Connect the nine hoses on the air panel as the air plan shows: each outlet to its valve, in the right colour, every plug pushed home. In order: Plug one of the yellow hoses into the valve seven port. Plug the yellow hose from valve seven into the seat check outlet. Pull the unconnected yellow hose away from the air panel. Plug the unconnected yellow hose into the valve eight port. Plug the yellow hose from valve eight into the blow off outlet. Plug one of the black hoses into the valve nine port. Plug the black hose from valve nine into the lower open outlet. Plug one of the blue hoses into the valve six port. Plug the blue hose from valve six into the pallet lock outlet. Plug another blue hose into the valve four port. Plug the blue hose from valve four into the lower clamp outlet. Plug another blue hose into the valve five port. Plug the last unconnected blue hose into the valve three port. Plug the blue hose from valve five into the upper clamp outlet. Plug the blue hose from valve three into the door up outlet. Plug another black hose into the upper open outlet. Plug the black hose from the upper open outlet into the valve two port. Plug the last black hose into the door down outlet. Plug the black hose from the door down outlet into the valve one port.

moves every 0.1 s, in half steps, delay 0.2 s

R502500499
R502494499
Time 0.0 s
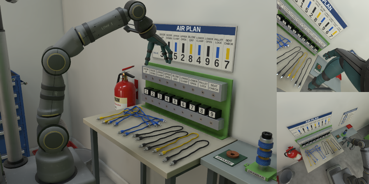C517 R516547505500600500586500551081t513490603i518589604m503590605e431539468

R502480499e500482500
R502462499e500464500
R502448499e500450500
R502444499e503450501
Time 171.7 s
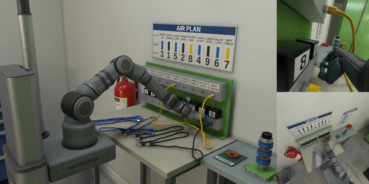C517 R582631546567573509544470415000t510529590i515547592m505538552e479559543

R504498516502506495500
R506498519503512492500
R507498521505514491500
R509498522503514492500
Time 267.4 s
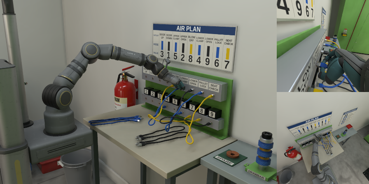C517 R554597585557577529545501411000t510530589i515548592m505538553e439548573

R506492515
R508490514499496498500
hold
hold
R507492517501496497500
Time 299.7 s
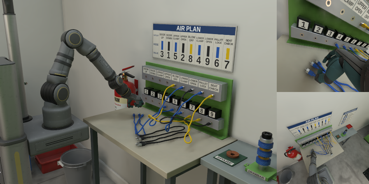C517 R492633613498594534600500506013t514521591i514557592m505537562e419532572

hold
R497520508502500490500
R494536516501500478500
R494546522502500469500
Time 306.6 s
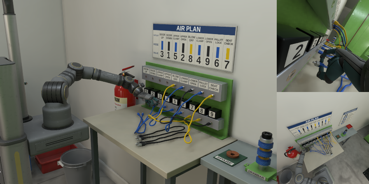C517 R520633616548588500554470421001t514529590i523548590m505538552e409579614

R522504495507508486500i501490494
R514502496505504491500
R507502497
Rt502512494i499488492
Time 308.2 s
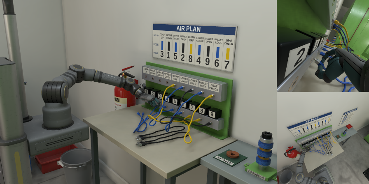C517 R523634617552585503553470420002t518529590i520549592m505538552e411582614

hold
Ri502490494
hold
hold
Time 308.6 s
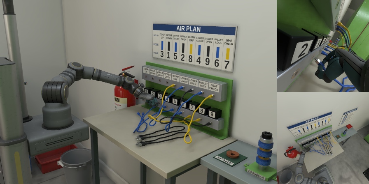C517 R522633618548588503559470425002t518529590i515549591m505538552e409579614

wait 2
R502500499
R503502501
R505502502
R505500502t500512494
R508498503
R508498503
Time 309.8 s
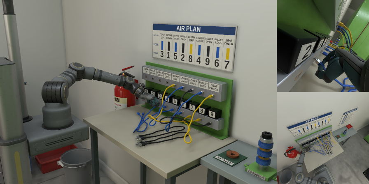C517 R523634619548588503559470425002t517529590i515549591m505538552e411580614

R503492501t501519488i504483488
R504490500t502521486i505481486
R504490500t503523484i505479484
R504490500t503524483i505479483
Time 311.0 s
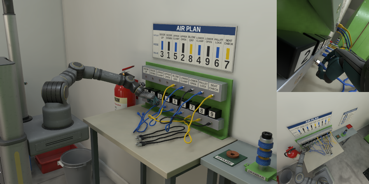C517 R523632619549587505559471425002t515529591i515549591m505538553e411579614

R507490512519504473500
R510490513516504476500
hold
Rt508524481i506478481
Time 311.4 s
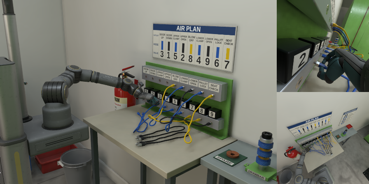C517 R524631620562578512553471420002t512529591i515550592m505538553e407583615

R506494508503500497500
hold
hold
R506494510501502497500
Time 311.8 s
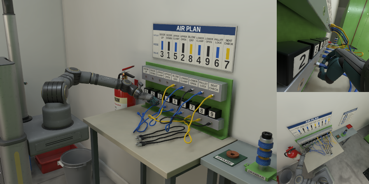C517 R524631620565575513550471419002t511529591i515550592m505538553e405586615

R507494512503506497500
R511494515503510497500
R511492517503510497500t507524481i505478482
hold
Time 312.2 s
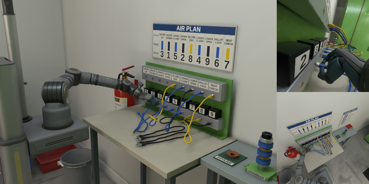C517 R524631620566574512547471417002t511530591i515550592m505538553e406587615

hold
hold
hold
hold
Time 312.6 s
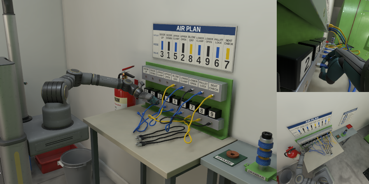C517 R525630621567573509544471415001t508531590i515550592m505538553e407589615

hold
R506498508501500497500
R508498508501502497500
R508498510501502497500
R508498510501502497500
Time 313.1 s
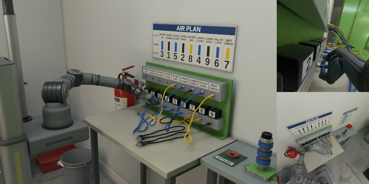C517 R525630621567573509544471415001t508531590i515550592m505538553e408589615

hold
hold
Rt510522483i505477480
hold
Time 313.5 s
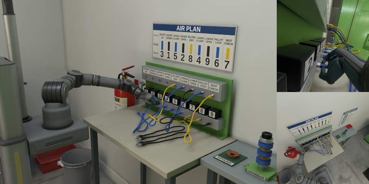C517 R525630622569572508541471414001t508531590i516550592m505538553e408590615

hold
R503498503t506513493i502486492
R501500497500500500500t500501500i500499500
Rt500499500i500501500
Rt500498500i499502500
Rt500498500i499503500
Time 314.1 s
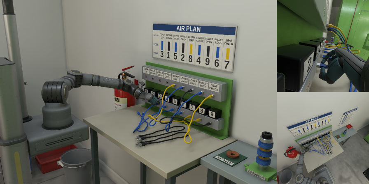C517 R525630622569572509541471414001t508530590i516551593m505538553e408590615

R499500498t500497500i499503500
R495496493t502490501i499508499m500499503
R486490488t504492501i499506499m500500505
R475482478t504496500i499502499m500500505
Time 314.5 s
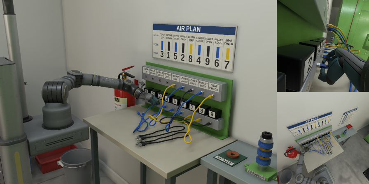C517 R525630622569572508541471414006t508527590i515554593m505538553e408590615

R460474471t504500500m500500505
R438468487m500499504
R421466507m500499503
R404470519m500500502
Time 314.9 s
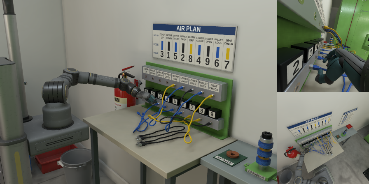C517 R520627618569572509542471414014t513521591i514558591m505537559e402587615

R400476514500498500500
R424480499500486506500
R460484487502470516500
R491492480501448528500
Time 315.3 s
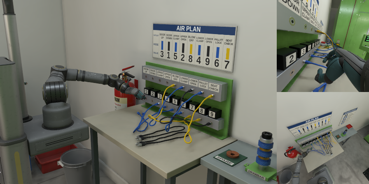C517 R503622621569572510543471415013t514522591i514558591m505537562e387583613

R508506477500430537500
R517520480495420541500
R522530484492418542500
R523534493491426534500
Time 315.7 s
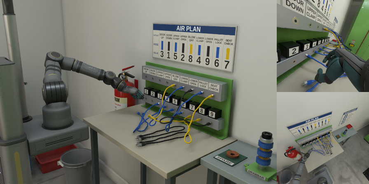C517 R500622618548583530573482434013t514522591i514558591m505537562e384564607

R522534500490436528500
R518536501493452518500
R516542502496470510500
R508538499499486507500
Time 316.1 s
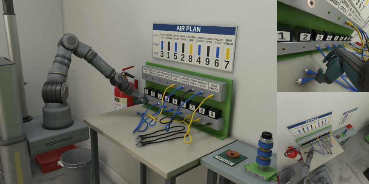C517 R502630617514592537596497473013t514522591i514558591m505537562e409539589

R504524500
R502508499
hold
R501500497500500500500
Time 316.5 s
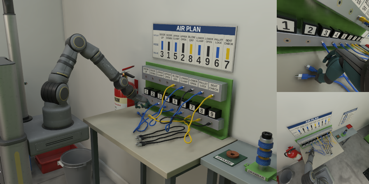C517 R503635617507593537598500482013t514522591i514558591m505537562e420538584

hold
R496508506498492494500
R488518518495482489500
R481528527492474482500
R478530531493470479500
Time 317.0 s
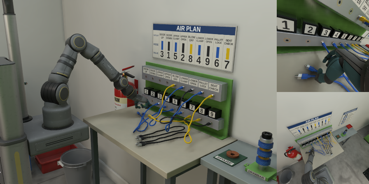C517 R503635617507593537599499484013t514522591i514558591m505537562e421539584

R476530532493470477500
R477530529493470477500e474538552
R481530523495476483500e478538546
R490530513e492532534
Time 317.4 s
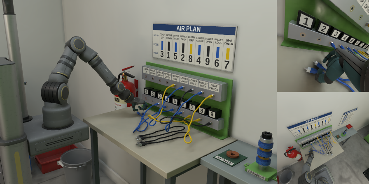C517 R500641622512593534599487501013t514522591i514558591m505537562e417543592

R497524503
R499516498
R491508495500500500500
R484508492500498500500t500499500
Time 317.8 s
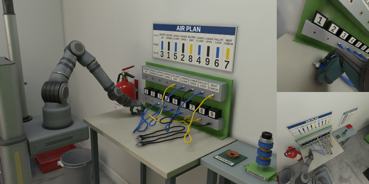C517 R497646625516593533597479512013t514522591i514558591m505537562e415549599

R476508489500496500500
R471510488500492500500
R468510485498490501500t499496501
R467510483498486501500t498495501
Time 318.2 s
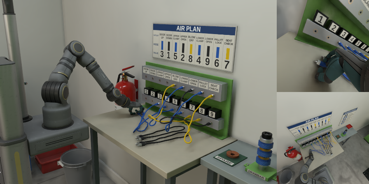C517 R495647624516593534597479513010t515524590i514558591m505537562e414549599

R477500486500488500500t497494502
R492486490t497493502
R515480494499504503500t497493502
R534478499499518507500t498497501
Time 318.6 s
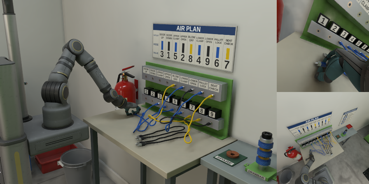C517 R490647622513593534596479520011t516524590i514558591m505537562e414546596

R547482498498528512500t500502500
R549484499499532513500t501503499
R551486498500532515500
R551486498500532515500
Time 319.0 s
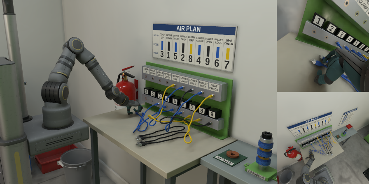C517 R494644622512594533598483512016t513519591i514558591m505537562e415544594

R540488498498526512500
hold
hold
hold
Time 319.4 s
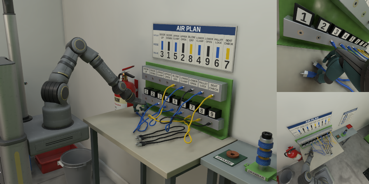C517 R503641621509595531599492493014t514521590i514558591m505537562e419544592

R500500500
R492504508501490497500
R482506514502478495500
R475508517501472493500
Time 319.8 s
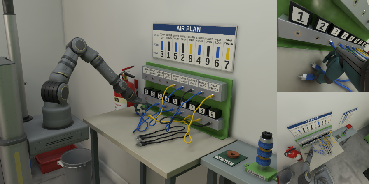C517 R503641621509595530599493491014t514521590i514558591m505537562e419544592

R473510518501470493500
R473510518500470494500
R475510517500470494500
R483514511500480496500
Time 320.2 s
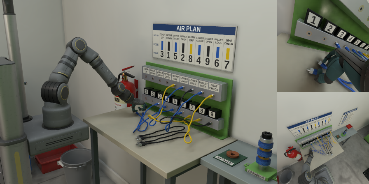C517 R499643625508594532599489508014t514521590i514558591m505537562e419544592

R492520506501490497500e502516514
R496520502e500516515
R497512497e499510509
R493506494500500504500e505498496
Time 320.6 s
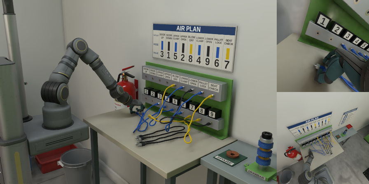C517 R496646627507594533597486520014t514521590i514558591m505537562e420545592

R490504491498500512500e513490484
R487506490496498517500
R485506489495498519500
R476504484496494517500
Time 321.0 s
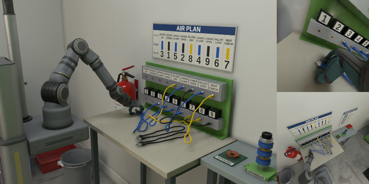C517 R494647626503595532597490520013t514522590i514558591m505537562e421545592

R467502479498490512500
R461502475499484507500
R463500474499482503500t499500500i500498499
R480486483t500503499i501495498m500500498
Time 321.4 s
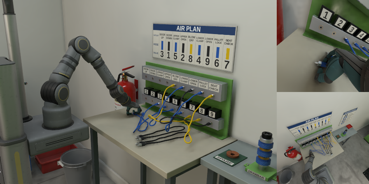C517 R489647623493595530597499524013t515522590i514558591m505537562e424541586

R500472489t500506498i501493497m500500497
R523472497500510500500t500499501i500502501m500500501
R536482502501522497500i499504502m500500502
R545490503501530497500
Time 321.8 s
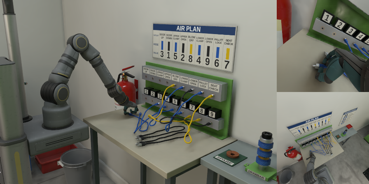C517 R486645620491595529595500530007t514525589i515552589m505537560e424538581

R547490504500532496500
R548492501500534496500t500499500
R547492504500534496500
R547492504500534496500
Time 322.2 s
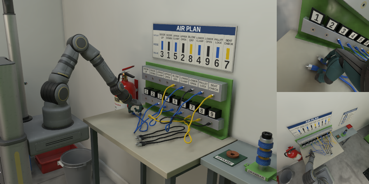C517 R494643620498595531599498513012t514522591i514557591m505537562e423539583

R544492506500530496500
R529494503500520496500
hold
R504498500
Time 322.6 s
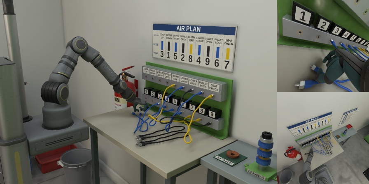C517 R502641621506595531600496493013t514522590i514557591m505537562e420543590

R502498499500502500500
R502500499
hold
hold
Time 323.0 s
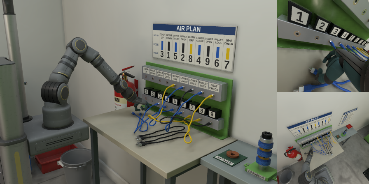C517 R503641621508595530599495490013t514522590i514557591m505537562e419544592

hold
R492512497497502514500
R486522497496504526500
R488526496496504528500
R496522500500502520500
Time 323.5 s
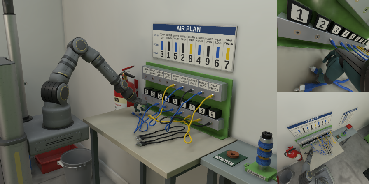C517 R502642621504596529599499489013t514522590i514557591m505537562e420544591

R502516499
R506510500
R510506498499500498500
R513504499499504492500
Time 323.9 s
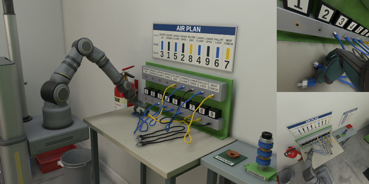C517 R501646621494596529599510487013t514522590i514557591m505537562e428543586

R514504498497508488500
R515504500498510486500
R513504499499510487500
R511504500498510490500
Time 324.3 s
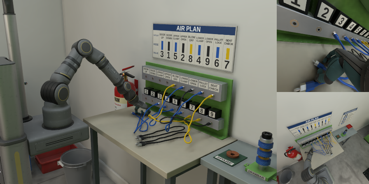C517 R503647621499596528599505484013t514522590i514557591m505537562e427545589

hold
R504504498499504498500i500501501
hold
hold
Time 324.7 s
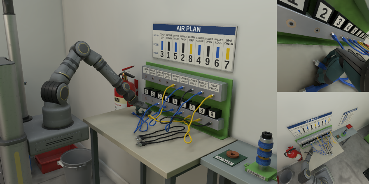C517 R505648621506596527598500479013t514522590i514557591m505537562e422549595

hold
Rt500505501i500496501
hold
Rt500504500i500495500
Rt500502500i501495500
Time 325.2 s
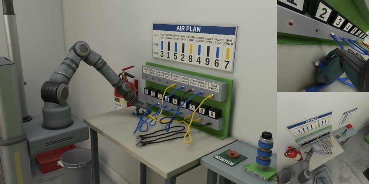C517 R505647621506596527598500479010t515524590i515555592m505537562e422549596

Rt500502500i501495500
Rt500498500i500499500
Rt500507496i501492495m500500499
Rt502517491i504484489m500500497
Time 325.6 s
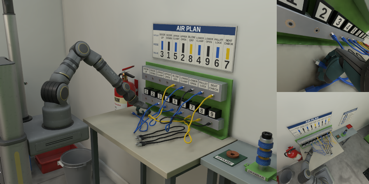C517 R505647621506596527598500479005t515526590i515550592m505537562e422549596

Rt503523486i505480484
Rt502518490i504484489m500500497
Rt502515493i503487493m500500498
Rt501515493m500500498
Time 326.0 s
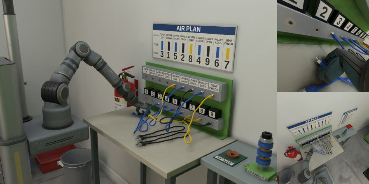C517 R505648621506596527598500479000t515529588i516546589m505537558e422549596

Rm500500498
Rt502516492i503485492m500500498
R502500499
Rt502515492i503487491m500500499
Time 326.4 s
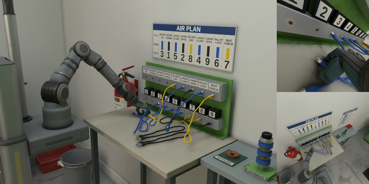C517 R505648621506596527598500479000t515531588i516545590m505538555e422549596

Rt502517489i503485489
Rt502515491i503488491
R500498500t500505497i500498497m500501503
Rt499493501i498511501m500498506
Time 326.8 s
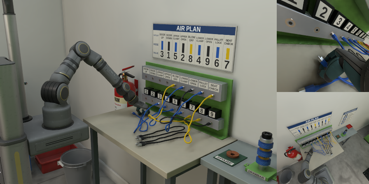C517 R505648621506596527598500479000t515533589i516542590m506538553e422549596

R502498499t499488503i498516502m500499508
R502498499t499487503i498514502m500499508
Rt500490502i499509500m499500506
Rt500493500i500503500
